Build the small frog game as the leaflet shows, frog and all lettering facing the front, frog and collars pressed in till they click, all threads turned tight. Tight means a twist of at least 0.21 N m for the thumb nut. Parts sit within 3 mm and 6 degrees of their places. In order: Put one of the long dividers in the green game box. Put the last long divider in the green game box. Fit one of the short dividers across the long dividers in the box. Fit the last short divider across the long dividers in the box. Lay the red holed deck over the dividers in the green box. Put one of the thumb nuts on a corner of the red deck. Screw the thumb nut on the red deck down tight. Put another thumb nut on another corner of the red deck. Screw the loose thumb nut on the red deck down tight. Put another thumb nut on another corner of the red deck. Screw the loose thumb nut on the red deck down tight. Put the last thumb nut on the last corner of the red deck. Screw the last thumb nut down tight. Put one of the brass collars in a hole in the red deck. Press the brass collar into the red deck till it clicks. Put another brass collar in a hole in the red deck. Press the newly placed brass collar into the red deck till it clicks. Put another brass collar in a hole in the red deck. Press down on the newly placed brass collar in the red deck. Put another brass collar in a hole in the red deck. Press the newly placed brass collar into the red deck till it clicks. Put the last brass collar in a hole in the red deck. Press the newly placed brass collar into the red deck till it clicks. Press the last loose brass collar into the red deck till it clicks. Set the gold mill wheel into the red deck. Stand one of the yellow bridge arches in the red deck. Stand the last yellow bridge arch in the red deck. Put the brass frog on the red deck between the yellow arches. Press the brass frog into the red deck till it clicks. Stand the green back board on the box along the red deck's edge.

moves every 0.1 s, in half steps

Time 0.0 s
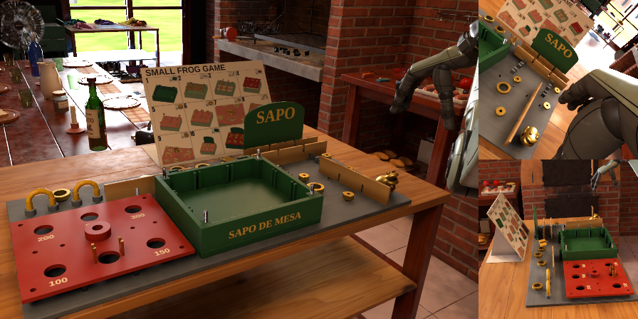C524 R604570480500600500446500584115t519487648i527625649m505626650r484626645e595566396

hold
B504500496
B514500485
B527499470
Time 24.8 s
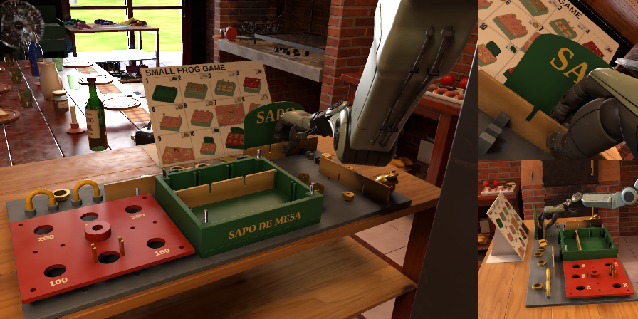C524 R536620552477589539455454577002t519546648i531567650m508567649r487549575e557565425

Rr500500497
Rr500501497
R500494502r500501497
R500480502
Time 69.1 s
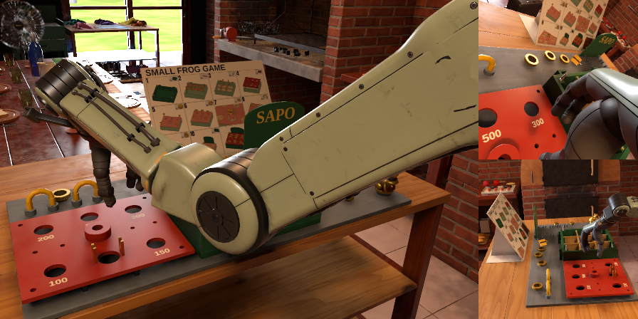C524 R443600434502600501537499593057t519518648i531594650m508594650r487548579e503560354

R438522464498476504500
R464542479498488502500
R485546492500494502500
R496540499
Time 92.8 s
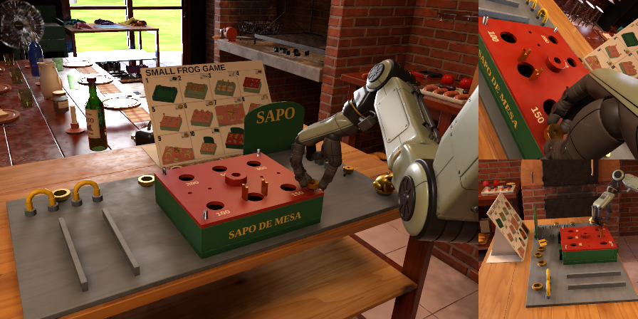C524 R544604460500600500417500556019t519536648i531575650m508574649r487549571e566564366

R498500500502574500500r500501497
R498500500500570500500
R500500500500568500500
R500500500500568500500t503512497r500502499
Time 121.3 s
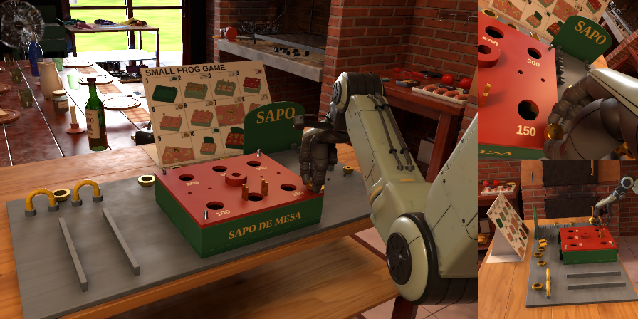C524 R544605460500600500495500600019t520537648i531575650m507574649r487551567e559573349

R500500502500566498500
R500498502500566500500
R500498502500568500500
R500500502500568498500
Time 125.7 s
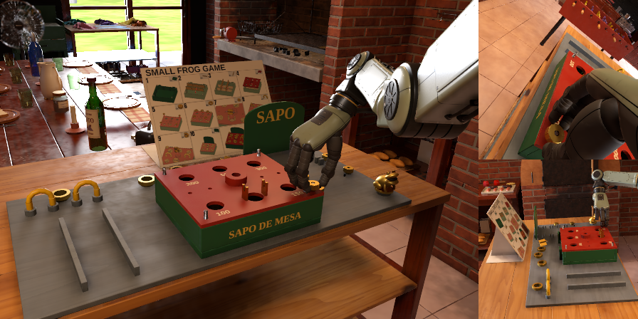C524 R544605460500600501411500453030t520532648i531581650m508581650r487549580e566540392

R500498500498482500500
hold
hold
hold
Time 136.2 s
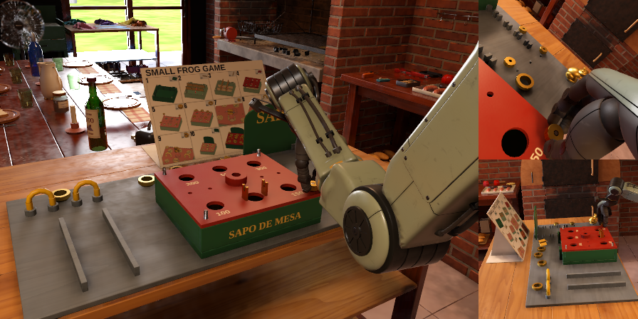C524 R543605460500600501581500558019t519536649i531574649m508574649r487551568e547567359

R500500500498580500500
R502500500500576500500
R502498500498550500500
hold
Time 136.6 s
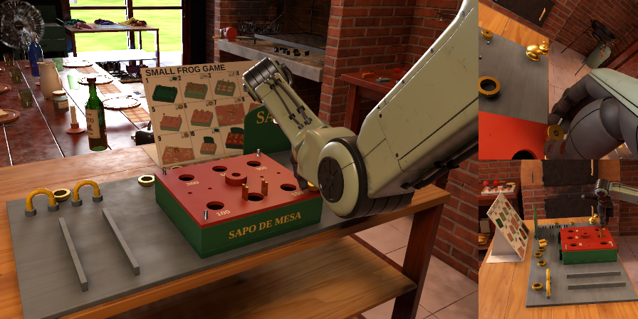C524 R543605460500600501600500510019t519536649i531574649m508574649r487551568e541558371

hold
hold
R502500500500498500500t501507498i500497499m500497499r500501500
R502500500500492500500t500501500i500499500m500499500r500501500
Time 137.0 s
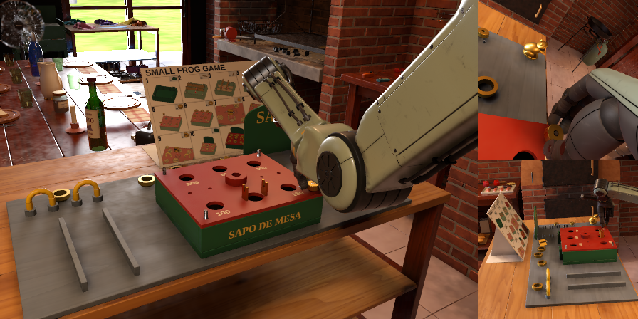C524 R543605460500600500600500509019t519536649i531574649m508574650r487551568e541557372

R500500500500464500500t500499500i500501500m500501500r500499500
R500500500500434500500r500499500
R500500498500420500500i500502500m500501500
R500500498500420500500t499500500m500501500
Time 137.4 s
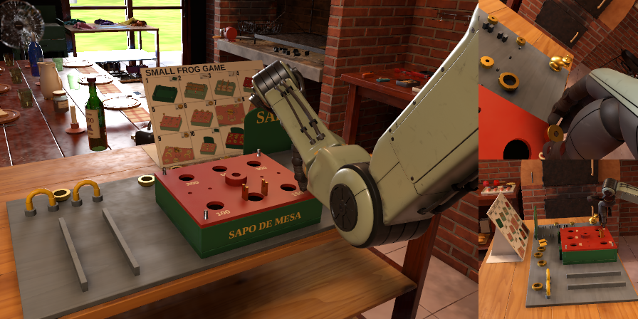C524 R543605460500600500591500542023t519533649i531575649m508575650r487550568e545566361

R500500500500422500500t499497500i500504500m500504500
R500502500500424500500i500503500
R500502500502426502500i500501500
R500500500502428502500t501500500i500501500m500502500r500499504
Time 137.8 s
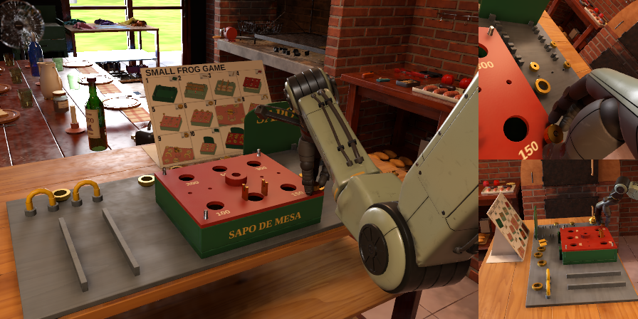C524 R544605460501600500545500589029t518531649i531579649m508579650r487550568e553572351

R500500498502432502500r500499506
R500502498500434502500r500498509
R500502500500434502500r500499507
R500500502500434502500r500500505
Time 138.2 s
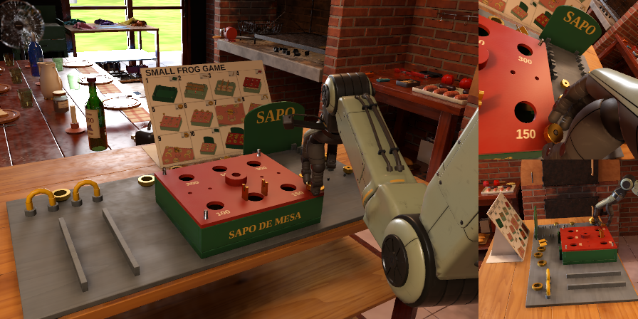C524 R544605460501600500495500600030t519531649i531580649m508581650r487548577e558574349

R500500502500434502500i500501501
R500500500500434502500
R500500500500432502500r500500501
R498500500500430502500
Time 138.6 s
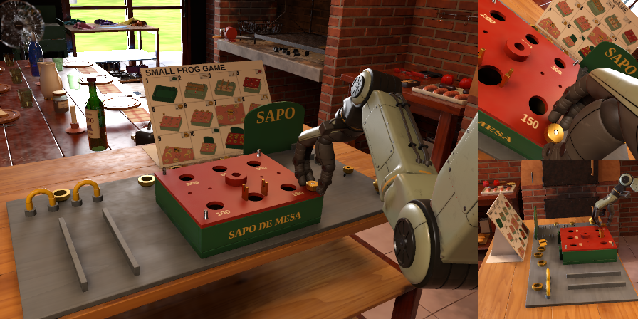C524 R544605460501600501447500585031t519531649i531581650m508581650r487549579e563571354

R498500500498428502500
R500500500498424502500
R500498500498422502500
R500498500498420502500
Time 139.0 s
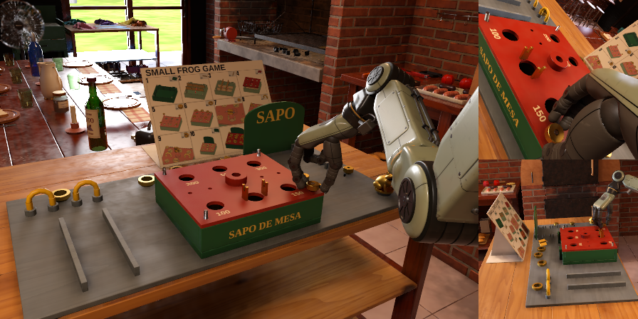C524 R544605460501600501409501542031t519531649i531581650m508581650r487549580e567564367

R500498500498422502500
R500498500498426502500
R498498500498432500500
R498496500498454500500
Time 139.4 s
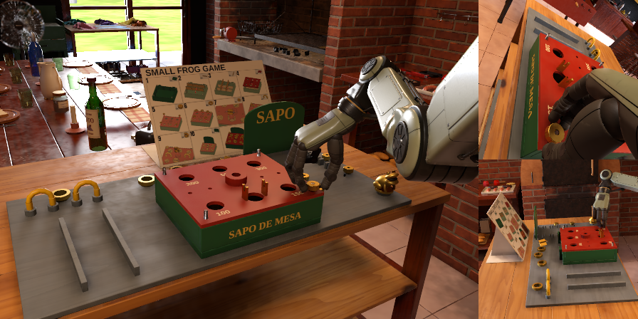C524 R544605460500600501400500493031t519531649i531581650m508581650r487549580e567550383

hold
hold
R500498498500502500500t500502500i500497500m500499500
R500500500500504500500t500506500i500494500m500496500
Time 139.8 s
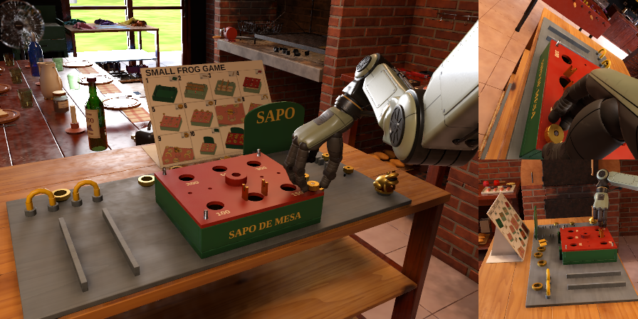C524 R544605460500600500402500479030t519532649i531580650m508580650r487549580e567547386

R500502500500504500500t500506500i500493500m500495500
R500500500500504500500t500506500i500493500m500495500
R500500500500504500500t500500499i500498499m500495500
R500500500500510500500t500503499i499496499m500499500
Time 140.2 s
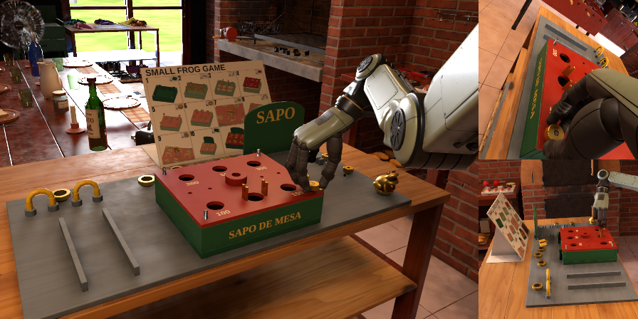C524 R544605460500600500402500482021t519535649i531575651m508576650r487549580e567548385

R500500500500534500500t501508498i499495498m500498499r500500499
R500500500500558500500t501514497i499493498m500496498r500500496
R500500500502570500500t502516496i499492497m500495497
R500500500502576500500t502515496r500500496
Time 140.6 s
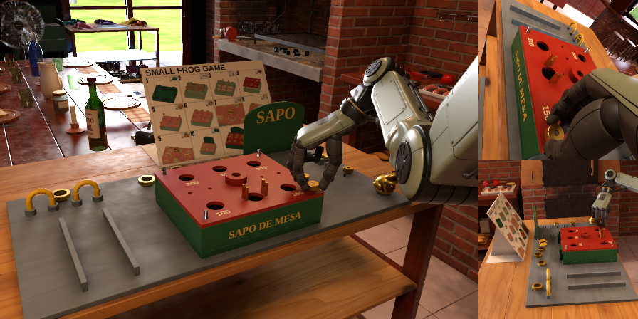C524 R544605460501600500402501521019t519536649i531574650m508575650r487549576e567558374

R500500500502580500500i498492498m500495498r500500497
R500500500502578500500r500500497
R500500500502574500500r500500497
R500500502500570500500r500501497
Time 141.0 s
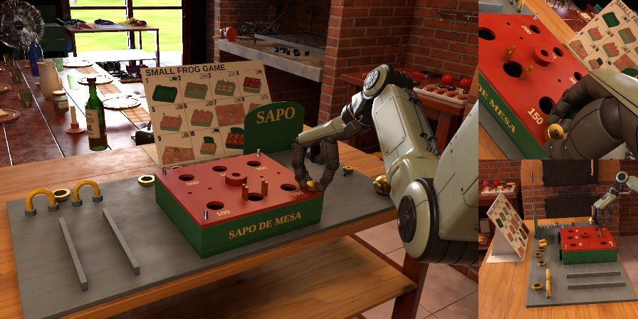C524 R544605460500600500431500572019t518537649i531574651m508576650r487549572e565569358

R500500502500570500500
R500500502502568500500t503514496r500501497
R500500500502566500500
R500500500500566500500
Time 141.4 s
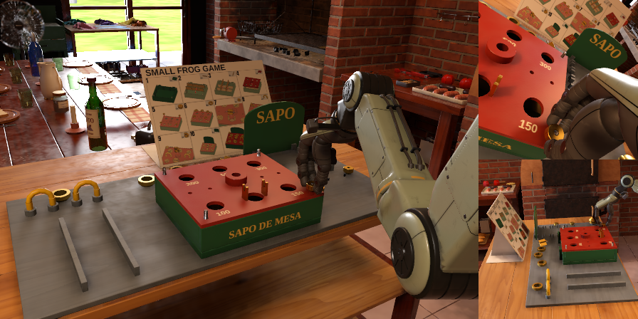C524 R543605460499600500477500597019t518537649i531574651m508575650r487550569e560573350

R502500502500566498500r499502499
R502500502500566498500
R502500500500566498500
R502500500500568500500t507514497
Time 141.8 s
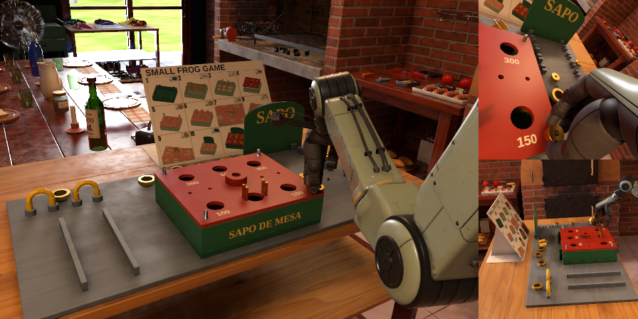C524 R543605460500600501527500596019t515537648i531573650m508576650r486552568e555573349

R504500502500570500500
R504500501498572498500
R500500500498574498500t509515496
R500500500498576500500
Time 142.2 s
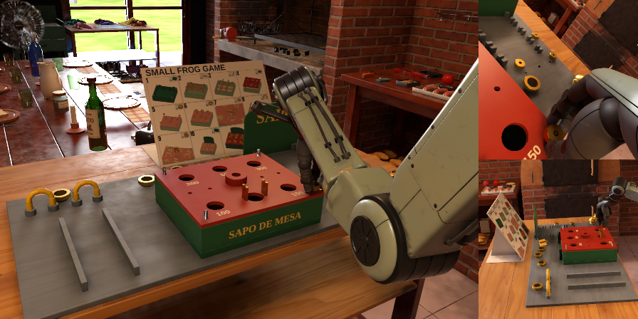C524 R544605460500600501573499568019t516536649i531573650m508574649r486552568e549569356

R502500500498578500500
R500500502498580500500
R500500502498576500500t511515496i498492497
R502500500498548500500
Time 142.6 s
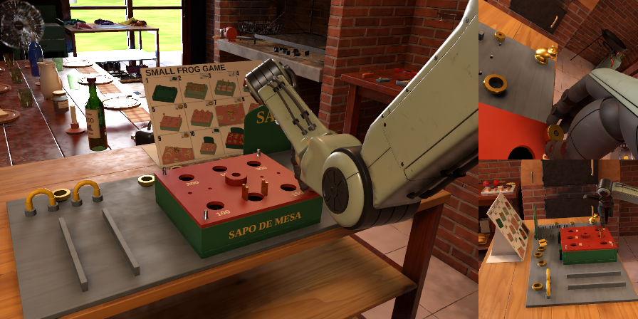C524 R543605460500600501599500516019t516536649i531573650m508575649r486552568e542559370

hold
Rt504515496m499494498
hold
Rt502511497i499495498m500496498
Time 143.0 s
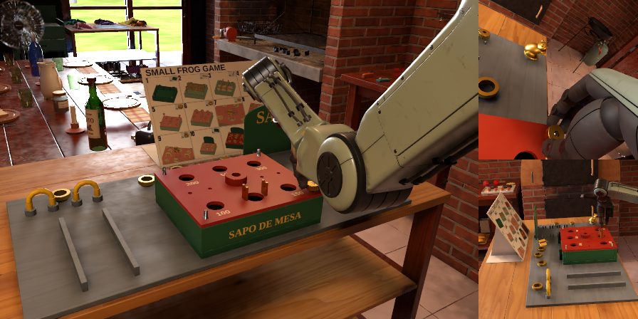C524 R543605460500600501600500510018t521536649i531573650m507575649r486552568e541558372

Rt501504499i500498499m501499499
R502500498498492500500t500499500i499500500m501501500
R502500498498464500500i500501500
R500500498500436500500m500501500
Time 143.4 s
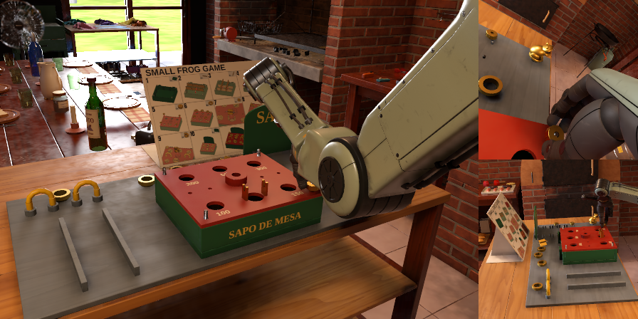C524 R544605460500600500598500522022t521534649i531574650m508576649r486552568e542560369

R500500498500422500500t500500499i500501500m500502500
R500500498500418500500t499498500i500503500m500504500
R500500498502422502500t499496500i500506500m500504500r500498503
R500502498502424502500t498497500r501497507
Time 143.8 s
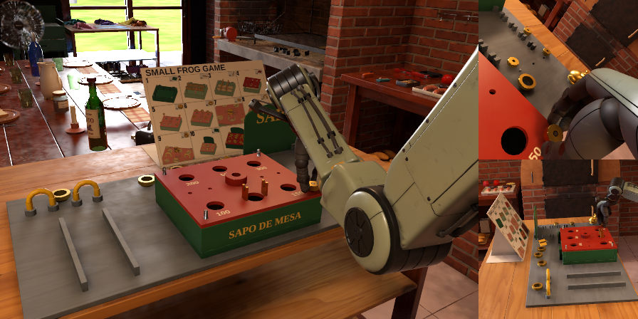C524 R544605460500600500569500573028t521532649i531577650m508579649r486551569e549570355

R500502500500426500500t498499500r501497508
R500500500500430500500t499501500i499501500r500499507
R500498500502438502500r500500505
R500500500502462502500r500500503
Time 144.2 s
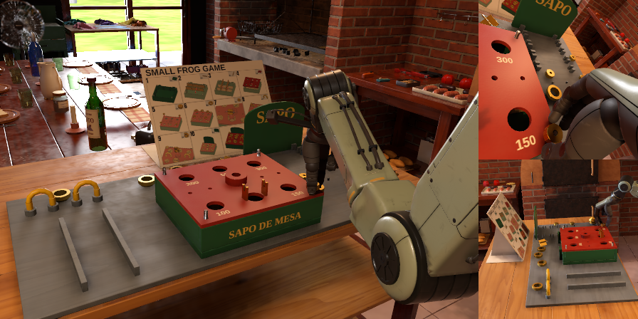C524 R544605460501600500523500597030t520531649i531580650m508580649r486549578e555573349

hold
hold
hold
hold
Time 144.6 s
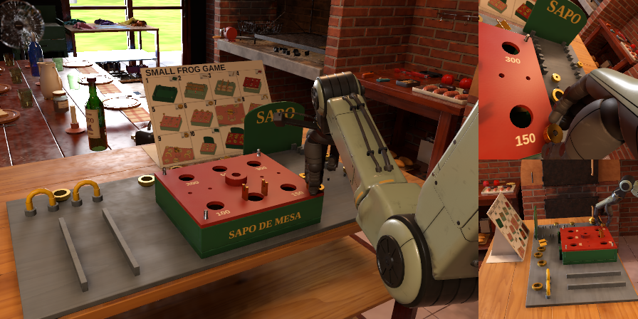C524 R544605460500600500518500598030t520531649i530580650m508580649r487549579e556573348

R498500500t500503500i500498500m500499501
R496500499500502500500t500506500i500495500m500496501
R498502500500504500500m500495500
R498500500500504500500t499500500i500495500m500494500
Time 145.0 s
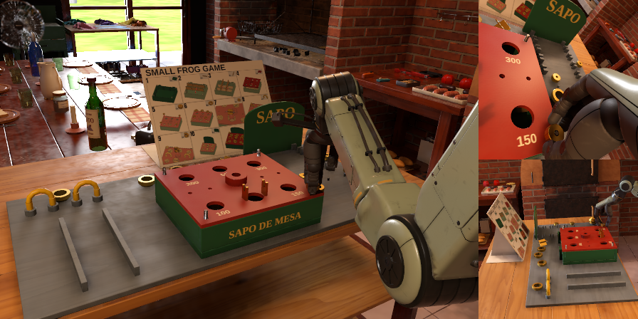C524 R543605460500600500519500598024t520534649i530577650m508578650r487549579e556573348

R500500500500504500500i500498500m500494500
R500500500500504500500t501507498i500497499m500497498
R500502500500504500500t502519495i499493498m499493496r500500497
R500500498500508500500t503529491i498489496m499489494
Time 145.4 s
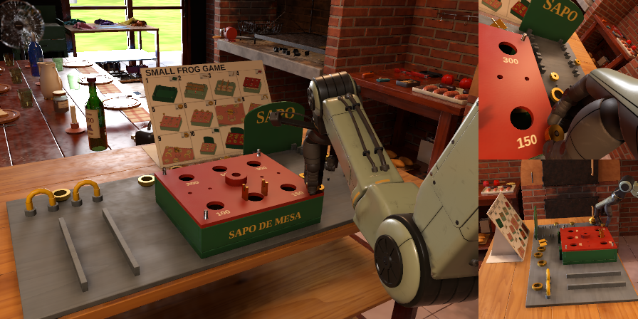C524 R543605460500600500522500597021t519535649i531574650m508575650r487549579e555573348

R500498500500522500500t503529490i498488496m499488495r500500496
R500500502500538500500i498487495m499487494r500500497
R502500500500544500500r500500497
R502498500500542500500t506527490i498488496r500500497
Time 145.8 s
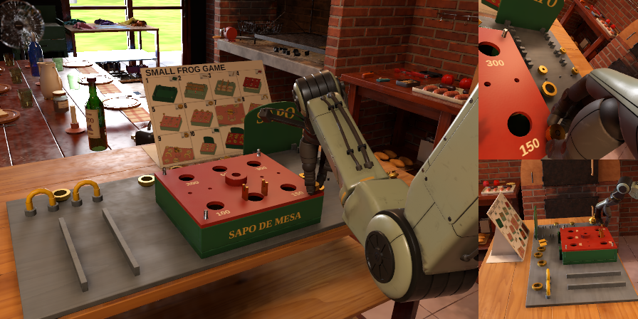C524 R543605460500600500545500589017t516538648i531573649m507575649r487549574e553572350

R502498500500538500500r500501497
R502498500500536500500
R502498500498536498500t511527491m500486495r500501497
R502498500498534498500
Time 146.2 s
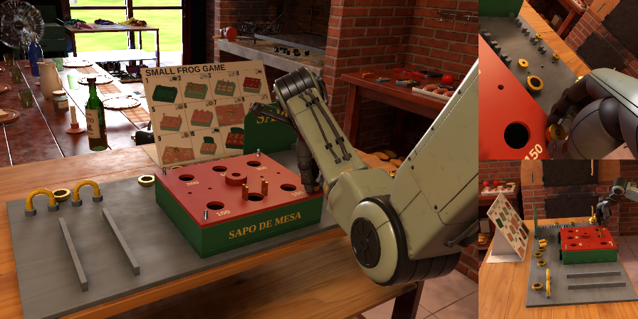C524 R543605460500600500568500573017t513538648i532573649m507575649r487550571e549570355

R502498500500530500500t513527491m500486494r500501497
R502498500500528500500
R502498500500528500500
R502498500500528500500t515527491i496488496r500501499
